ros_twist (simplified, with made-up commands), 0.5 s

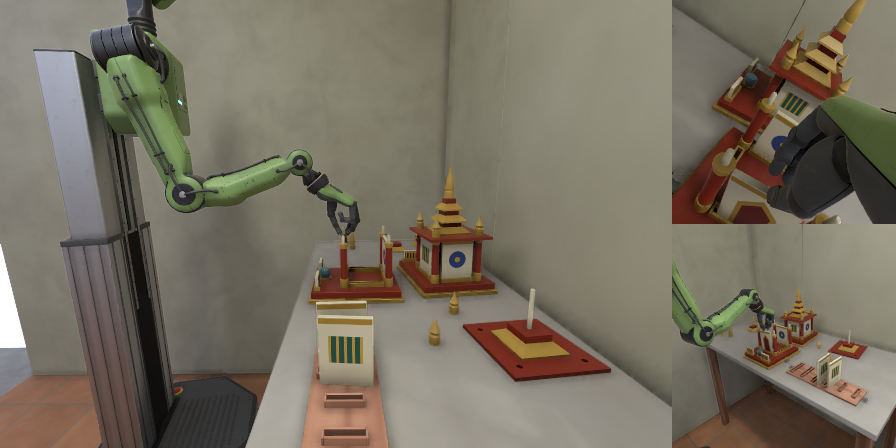R 567 -163 174, 6 7 -100, 99 -14 5, 8, tips 15 35 124, 24 58 126, 7 57 126, -10 40 66. Base. Camera 414 -991 354, 15 97 -19, 99 -16 -3

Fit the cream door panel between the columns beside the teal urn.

twist: {linear: {x: 0.000, y: 0.000, z: 0.000}, angular: {x: 0.00, y: 0.00, z: 0.00}}
gripper: {position: 0.003}
thumb: {thumb_x: 0.000, thumb_y: 0.002, thumb_z: 0.000}
index: {index_x: 0.000, index_y: 0.001, index_z: 0.001}
middle: {middle_x: 0.000, middle_y: -0.001, middle_z: 0.000}
ring: {ring_x: 0.000, ring_y: 0.000, ring_z: 0.001}
cmd_vel: {linear: {x: 0.000, y: 0.000}, angular: {z: 0.000}}
